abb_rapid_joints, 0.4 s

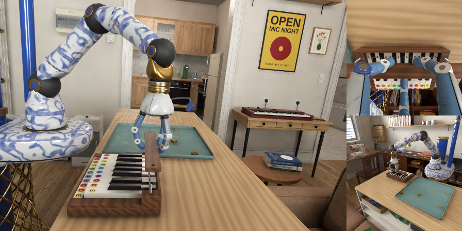R joints 17 38 -32 82 20 65 68, 475 -328 986, -1 -1 -100, -51 -86 1, 47, tips 0 -31 146, 26 14 146, -29 16 147. Torso joints 529. Base. Camera 431 -933 1209, 14 97 -22, 99 -13 8
MoveAbsJ [17.5,38.4,-31.7,81.9,20.2,65.3,68.3], vmax, fine, tool0;
g_MoveTo 46.6;
Set_thumb [0.0,-31.0,146.1];
Set_index [26.1,14.1,145.9];
Set_middle [-28.9,16.4,146.7];
Set_torso [528.8];
Set_base [0.0,0.0,0.0];

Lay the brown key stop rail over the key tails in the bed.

MoveAbsJ [17.3,38.5,-31.4,83.8,21.0,63.1,68.3], vmax, fine, tool0;
g_MoveTo 31.6;
Set_thumb [0.0,-30.1,145.4];
Set_index [23.4,14.6,145.4];
Set_middle [-23.7,13.4,145.3];
Set_base [0.0,0.1,0.0];
